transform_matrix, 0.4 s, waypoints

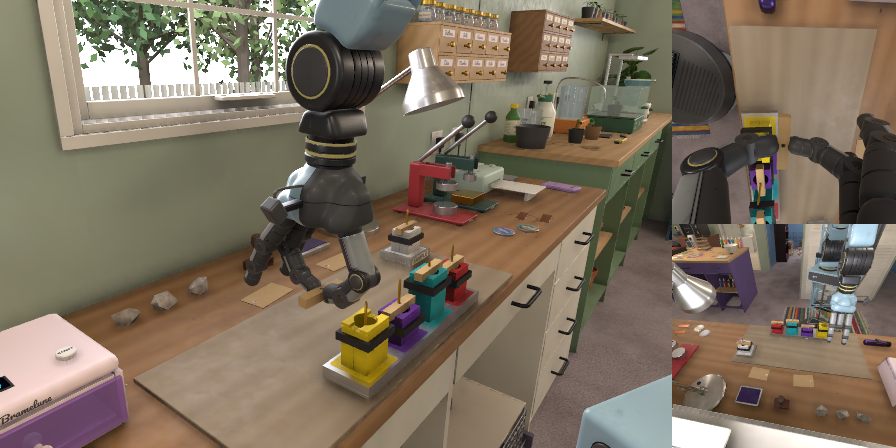R 546 242 130, 6 3 -100, 91 40 7, 9, tips 0 -18 157, 30 102 173, 0 14 160, -30 96 176. Camera 32 463 415, 86 -40 -32, -42 -91 1
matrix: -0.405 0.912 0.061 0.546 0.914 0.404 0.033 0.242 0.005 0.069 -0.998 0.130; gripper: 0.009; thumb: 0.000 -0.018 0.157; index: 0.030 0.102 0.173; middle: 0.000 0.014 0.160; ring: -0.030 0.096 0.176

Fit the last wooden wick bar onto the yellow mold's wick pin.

matrix: -0.456 0.889 0.049 0.524 0.890 0.455 0.028 0.188 0.002 0.056 -0.998 0.133; gripper: 0.000; thumb: 0.000 -0.015 0.155; index: 0.030 0.098 0.175; middle: 0.000 0.008 0.157; ring: -0.030 0.094 0.177
